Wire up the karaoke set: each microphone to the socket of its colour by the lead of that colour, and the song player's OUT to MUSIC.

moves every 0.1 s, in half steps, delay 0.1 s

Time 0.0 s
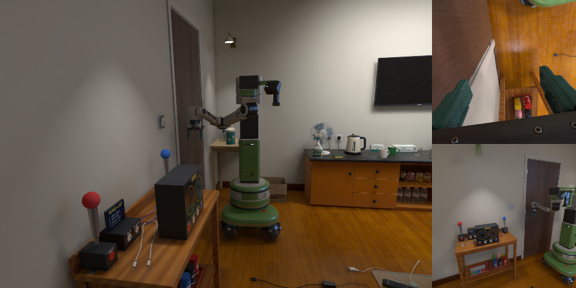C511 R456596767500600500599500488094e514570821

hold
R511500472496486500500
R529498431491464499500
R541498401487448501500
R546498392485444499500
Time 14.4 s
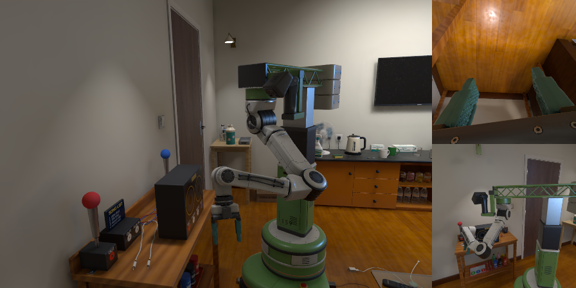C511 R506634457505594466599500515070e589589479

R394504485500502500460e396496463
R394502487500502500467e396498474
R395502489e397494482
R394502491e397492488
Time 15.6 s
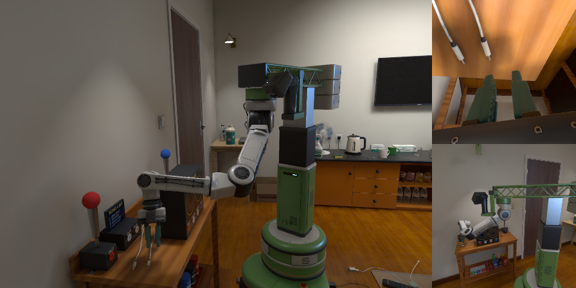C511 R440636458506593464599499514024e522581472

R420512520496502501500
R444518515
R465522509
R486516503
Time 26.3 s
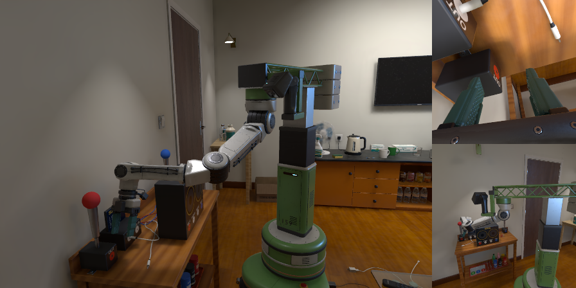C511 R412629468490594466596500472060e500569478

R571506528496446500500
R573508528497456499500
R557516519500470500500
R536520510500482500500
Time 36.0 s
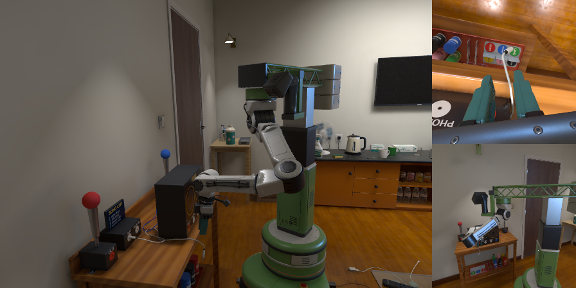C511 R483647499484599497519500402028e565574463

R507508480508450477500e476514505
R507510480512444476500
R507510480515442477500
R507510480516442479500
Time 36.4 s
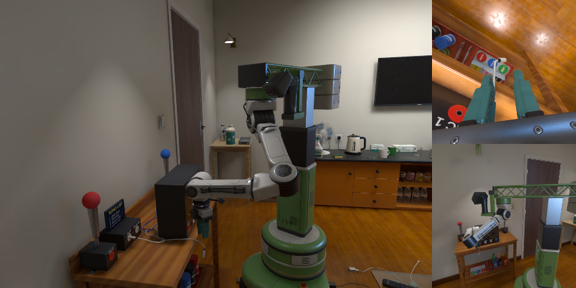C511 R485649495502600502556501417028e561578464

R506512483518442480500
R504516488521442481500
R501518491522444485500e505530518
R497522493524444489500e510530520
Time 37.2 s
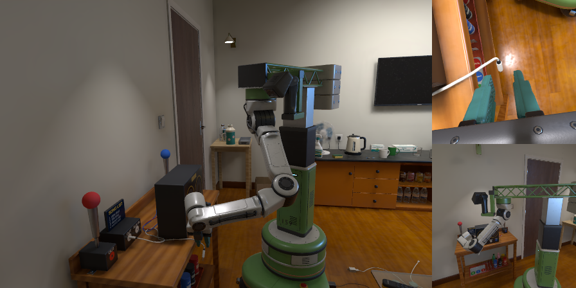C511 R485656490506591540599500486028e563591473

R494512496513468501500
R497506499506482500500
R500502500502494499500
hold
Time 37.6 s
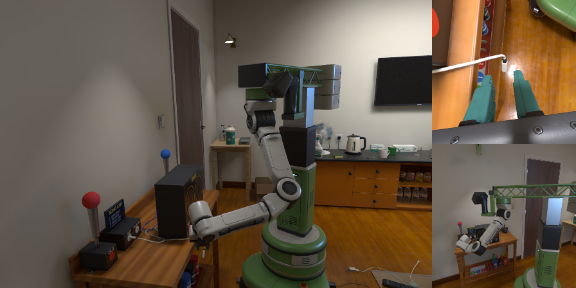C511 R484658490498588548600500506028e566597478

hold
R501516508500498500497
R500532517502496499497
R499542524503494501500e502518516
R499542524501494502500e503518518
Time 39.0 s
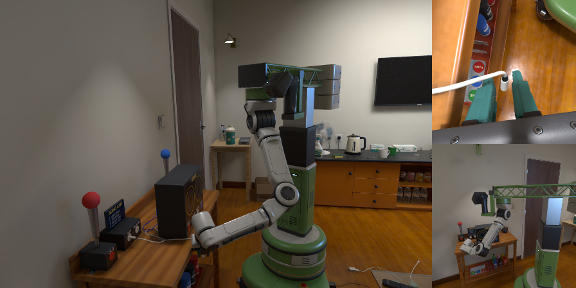C511 R484672497494587549599500512025e566603484

hold
hold
hold
hold
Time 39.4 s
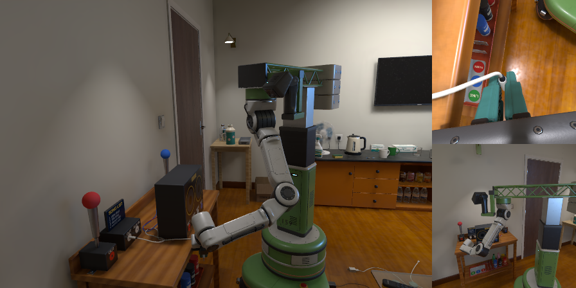C511 R484672497494587549599500512010e566603484

hold
hold
R515480494498502501500
R531458486496504500500
R546442476487508499500
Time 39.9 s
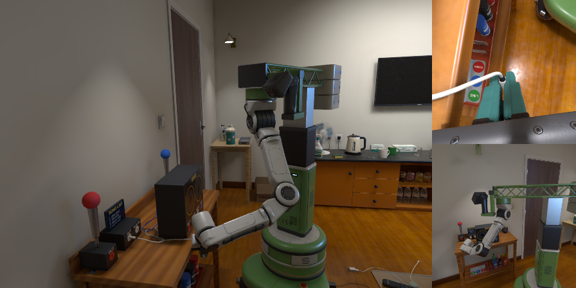C511 R485671497494587549599500511008e568603484

R554436473480514497500e551454470
R559432471470520499500e553442465
R563434469463526499500
R562438467460528501500
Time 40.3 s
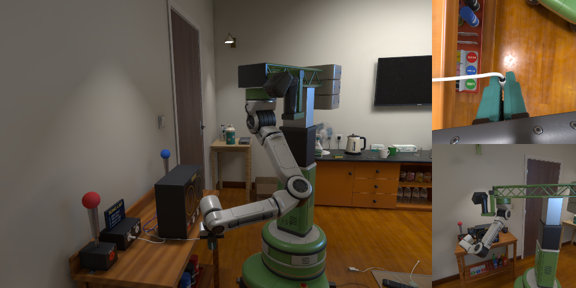C511 R495658491499594535600501502008e578594479

R562438466458530501500
R559440469456530504500
R556442472459532505500
R539452485464534507500
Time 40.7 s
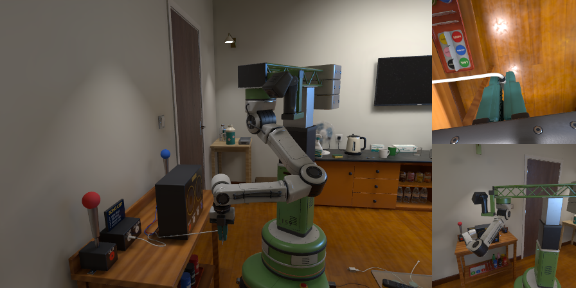C511 R507645485500600506598501482008e589581474

R521460498471538509500
R499472515476542509500e515466490
R487482528480546510500e501470485
R476490539483548511500
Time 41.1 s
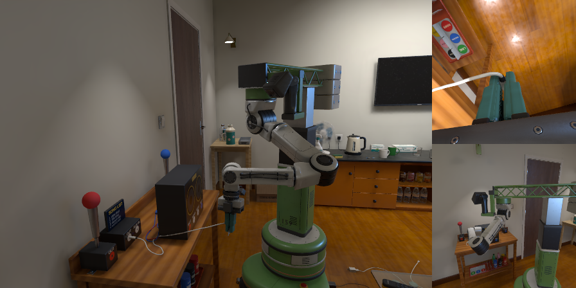C511 R513637483494599486592500460008e597572472

R470492544487548511500
R463494549489550511500
R462498551489550511500
R462500553490550512500
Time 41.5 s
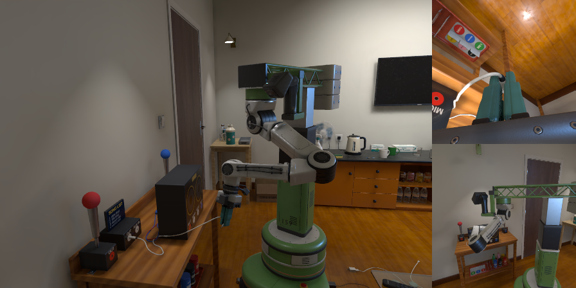C511 R506635492478595479569500428008e593569469

R461500554492550514500
R461500556494550513500e469488482
R460502558497550514500e465486481
R458504559497550514500
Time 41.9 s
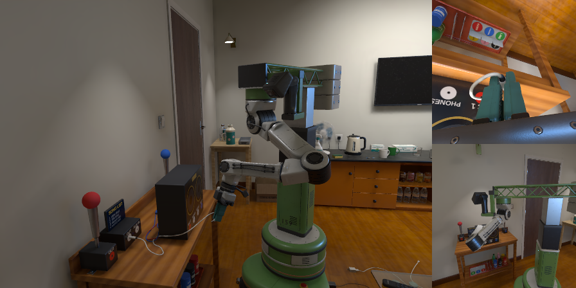C511 R498635504463591484539500408008e587568466

R458508559497550514500
R458508559499550513500
R461510556501548513500
R467510549502540512500
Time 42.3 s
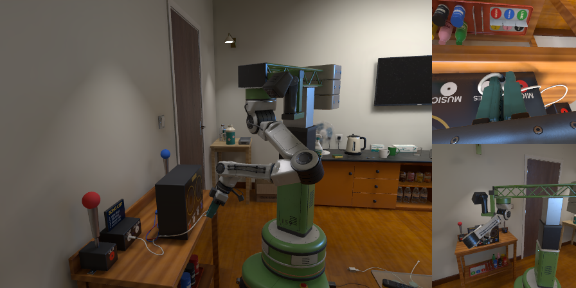C511 R489637516450587498503500400008e578566462

R476508539502530510500
R488502526502518506500
hold
hold
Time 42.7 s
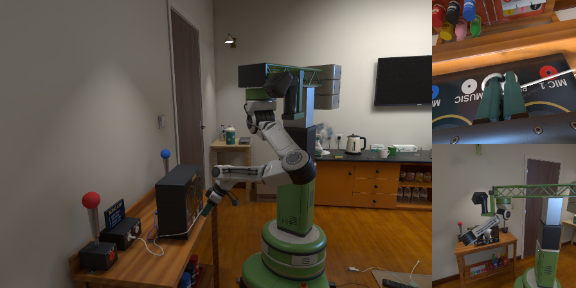C511 R484639523445583510482499402008e571566460

hold
R502496478
R503496447501498497500
R504498415499494498500
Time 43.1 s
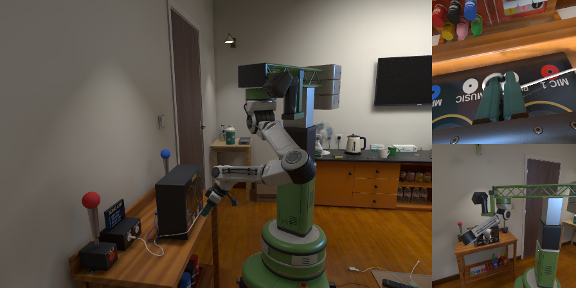C511 R484639523445583510481500402008e571564460

R501500401499492498500e516420485
R499502391500484500500e528442496
R496506390500476500500e541480508
R496512388500462500500e551518517
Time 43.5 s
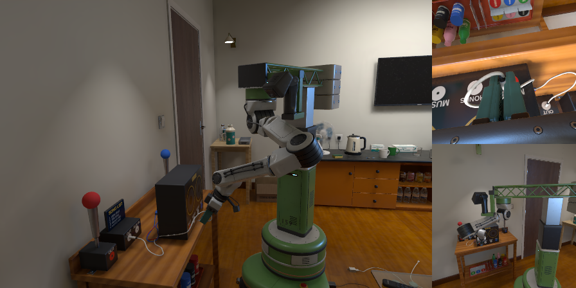C511 R484638503446584507487500401008e575549457

R492518390500450500500e542542520
R491520392500444500500
R495518397500444500500
R509514413500452500500
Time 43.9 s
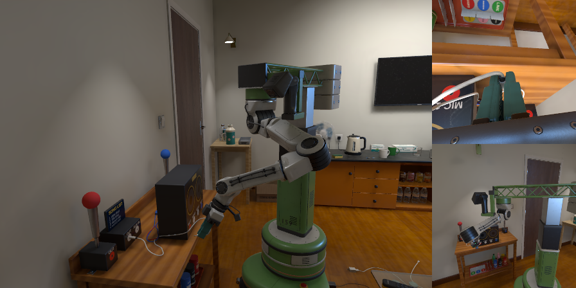C511 R483641483446584493514500401008e584556461

R523510431498460501500
R533504447498466501500
R541500456499470498500
R545498461499472498500e535506519
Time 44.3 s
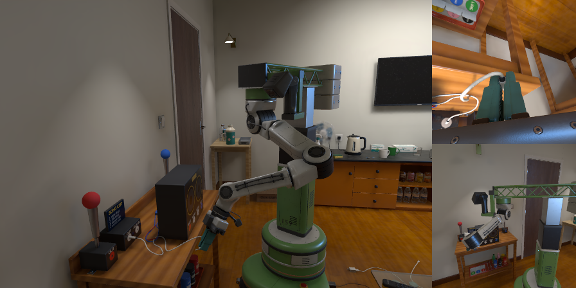C511 R486644464452584474548500412008e590563466

R546500463500474500500e533504519
R546500463500474500500e534506521
R546500463500474500500e532508522
R545500466500474500500e529506519
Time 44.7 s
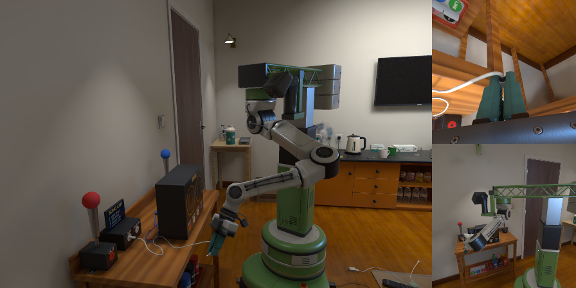C511 R496644456458584465564500423008e598565470

R538500470500478500500
R523498482499486498500
hold
R502498499
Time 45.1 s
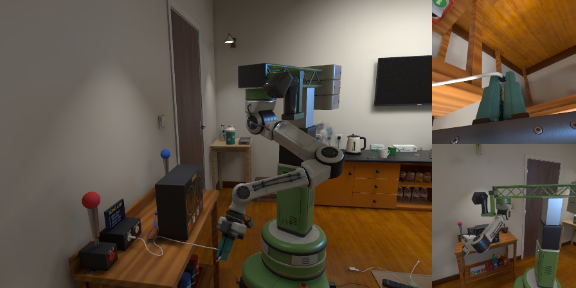C511 R503644451464584460575500433008e602566473

hold
hold
hold
R512500491
R524500484
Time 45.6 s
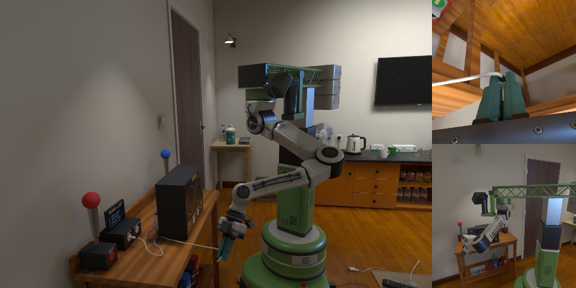C511 R504644450465584459575500434008e602566473

R531500480
R529500480
R518498487
hold
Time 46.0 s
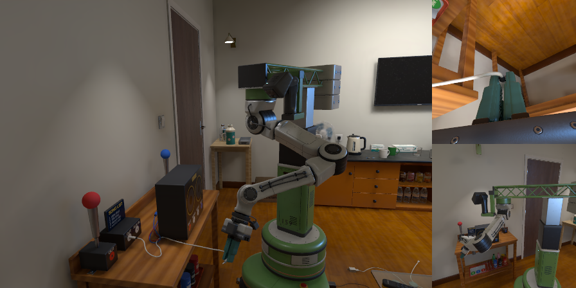C511 R509644446465584459575500434008e606563475

hold
hold
R497498503499502503500
R486488518497506503500
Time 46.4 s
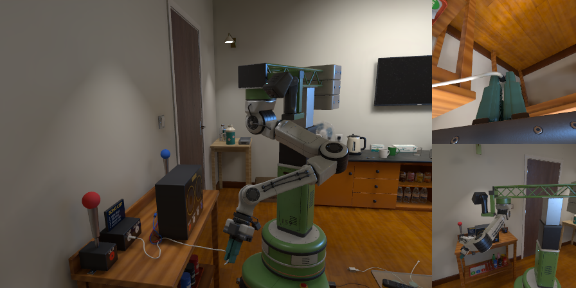C511 R510644446465584459575500434008e607562475

R471476537497512503500
R454466552495516504500e485498489
R445458562494520507500e482500487
R442456567492522507500e480504488
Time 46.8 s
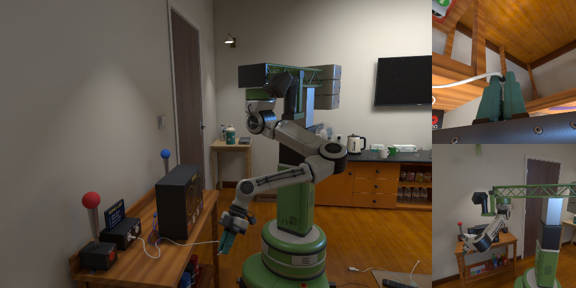C511 R503639454458582460569500427008e606562474

R444456571495524508500e478504487
R448460576497530508500e476494483
R452464583496536506500e474484478
R460470586498544505500e475468475
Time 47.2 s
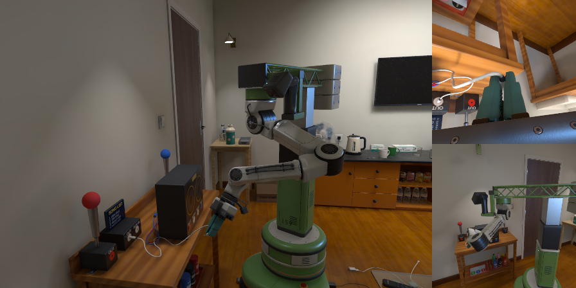C511 R491630469447578466553500416008e601562471

R470476589499550503500
R478482588500552500500
R482486586502552499500
R488496590501550497500e461472476
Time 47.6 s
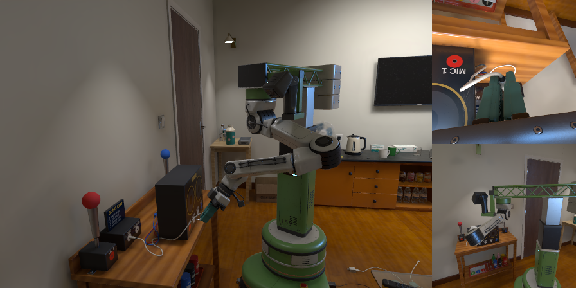C511 R485625488437577486521499402008e595555466

R495506592502546493500e459494482
R502520594500538489500e449514483
R506532594499530487500e440526482
R504542588500522489500
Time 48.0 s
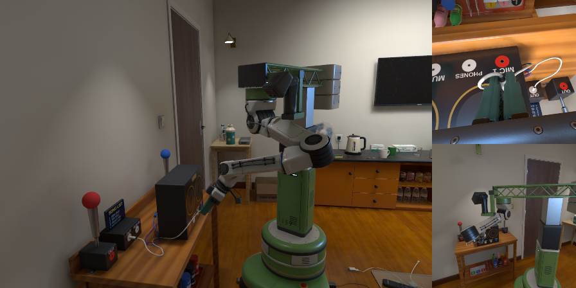C511 R484628507441580505490499400008e586552461

R500544579499514492500
R497540563500508496500
R495532547499504498500
R497520527
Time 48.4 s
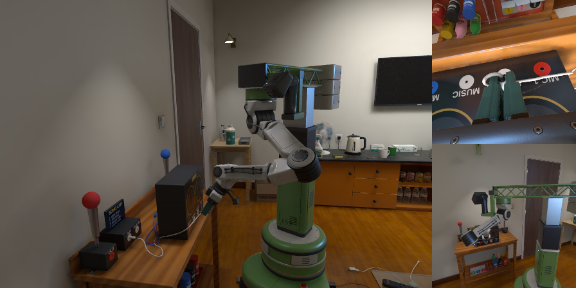C511 R484637522445583511481500402008e576564461

R498506511
hold
hold
R506486517501500504500
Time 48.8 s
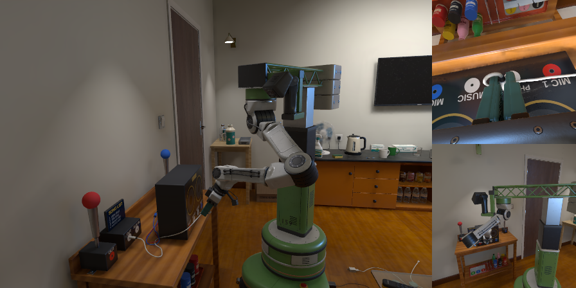C511 R484638524445583510481500402008e574569462

R513474534502498510500
R518474547503498514500
R519482550503500514500e568566555
R517494549504500511500e593594591
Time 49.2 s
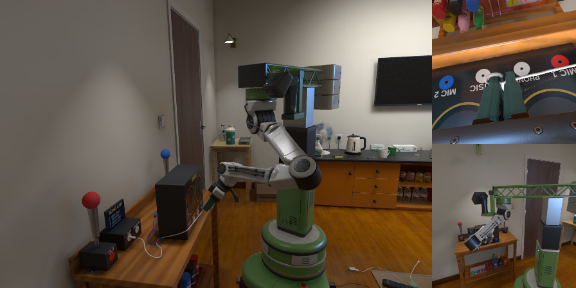C511 R486634530440579510482499402008e579573465

R512508543e589600609
R503528535501502497500e537576580
R496544527499502487500e485554538
R493550522500502483500
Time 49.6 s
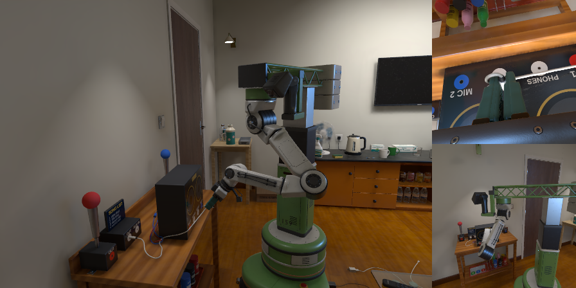C511 R488638537438578510483499402008e594591483

R494546517498502484500
R498530511500502489500
R501512508
hold
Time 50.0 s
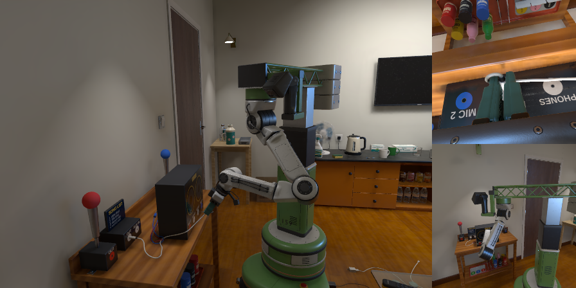C511 R486646540445583509482499402008e587597486

hold
hold
R504500511
R508500516
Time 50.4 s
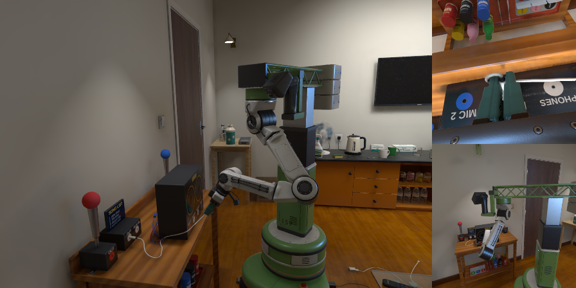C511 R486646540445583510482500402008e587598486

R512500521
R512500521
R508498516
hold
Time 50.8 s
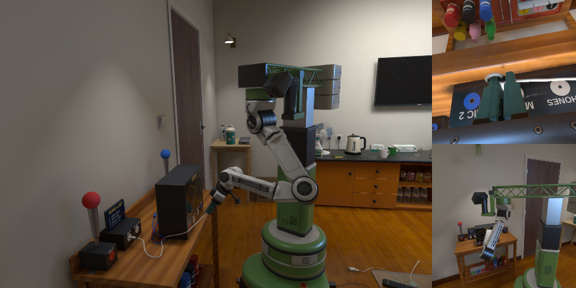C511 R488646543445583509482499402008e587598487

R497500497
R489500487
R483500485
R484500487
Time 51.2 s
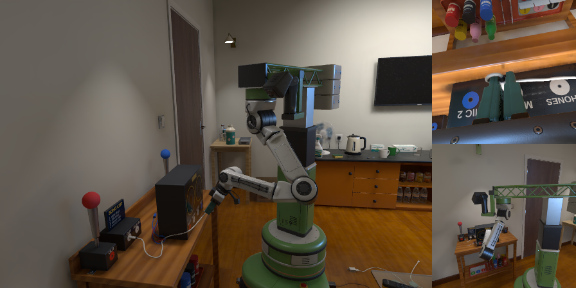C511 R487645542445583510482500402008e586598486

R489500494
hold
R499500498
hold
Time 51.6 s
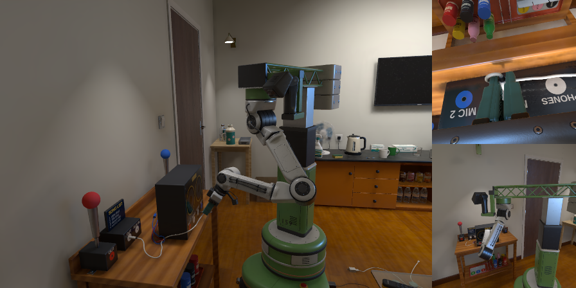C511 R485645541445583510482500402008e585598485

hold
hold
R496502501499498503500
R493504503
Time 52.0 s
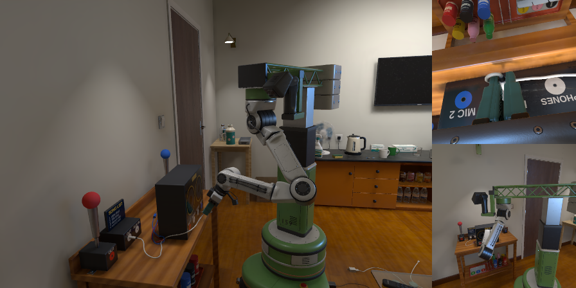C511 R485646540445583510482500402008e585598485

R491502504
R490500502
R485500501
R484500504
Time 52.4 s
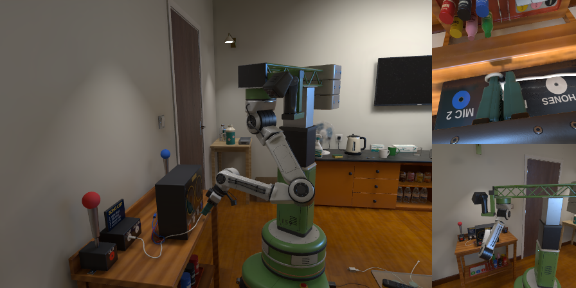C511 R483646541444583509483500402008e584600486

R488498502
hold
hold
R498500501
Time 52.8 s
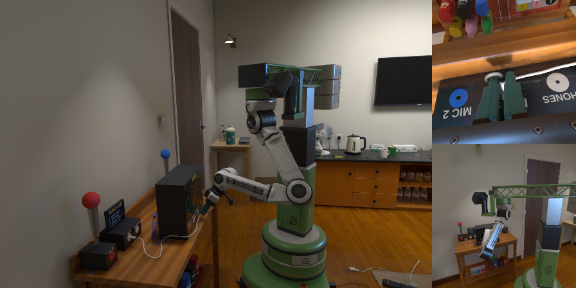C511 R481646541445583510482500402009e581601487

hold
R496500501
R494500500
R490500502
R488500502e495510508
R486500503
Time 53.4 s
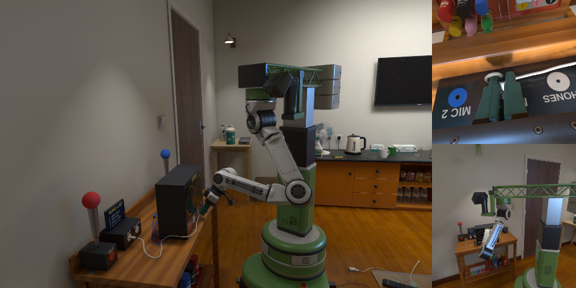C511 R480646541445583510482500402009e581602487

R484500502
R484500502
R485500501
R484500502
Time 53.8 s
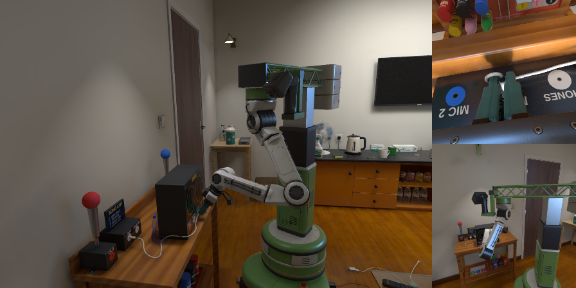C511 R479646542445583510482500402009e579603488

hold
hold
R496500500
R504500499500500500500
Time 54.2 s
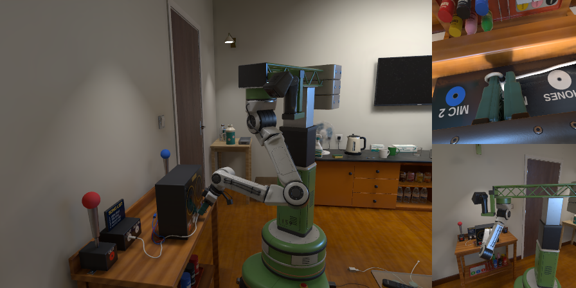C511 R479646542446584509482500402009e579603488

R506500498
R506500500500500500512
R503500501
R500500500499500498500
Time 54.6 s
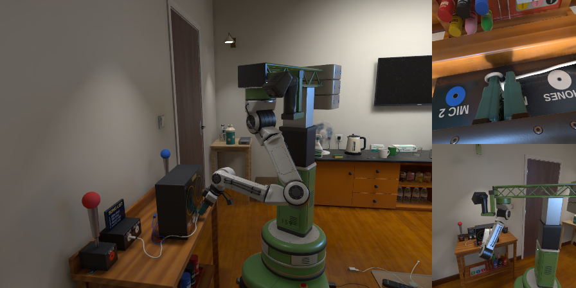C511 R479646542445583510482500402009e579603488

hold
hold
hold
R506478500
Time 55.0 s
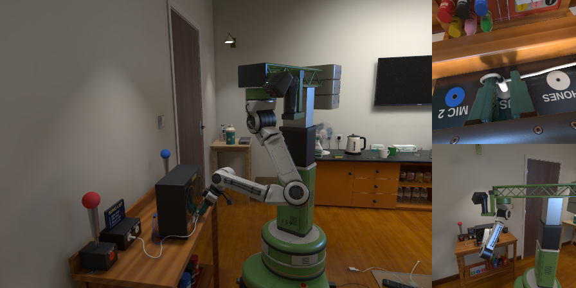C511 R479646541446584509483499402020e579603488

R514456497
R517450487498500494500
R518460474498500490500
R520474452499500485500e508480482
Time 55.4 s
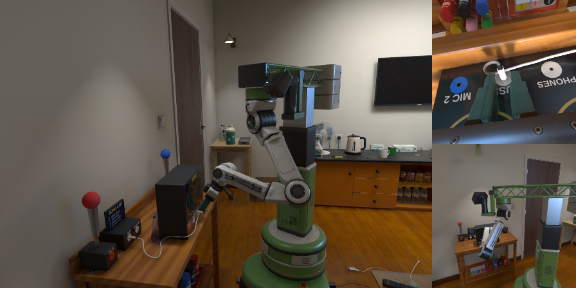C511 R481640541446584509482500402021e579601486

R523486431497498486500
R525496415497498486500
R530500405498500488500
R529504397498502490500
